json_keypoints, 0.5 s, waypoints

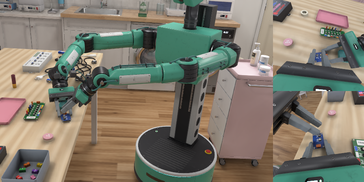R 814 -218 16, 45 65 -62, 82 -57 0, 39. L 838 -189 61, 45 -56 -70, -78 -62 -1, 20. Camera 1532 594 620, -77 -48 -41, -55 83 6
{"right": {"points": [760.3, -295.5, 89.4, 789.7, -200.9, 15.5, 838.3, -234.5, 15.5]}, "left": {"points": [783.9, -121.6, 144.5, 822.0, -201.0, 60.5, 853.6, -176.0, 60.9]}}

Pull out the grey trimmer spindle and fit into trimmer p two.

{"right": {"points": [758.9, -293.0, 85.7, 793.6, -202.2, 11.1, 833.9, -231.2, 11.1]}, "left": {"points": [787.2, -122.4, 118.4, 824.0, -202.2, 34.2, 855.9, -177.6, 34.5]}}
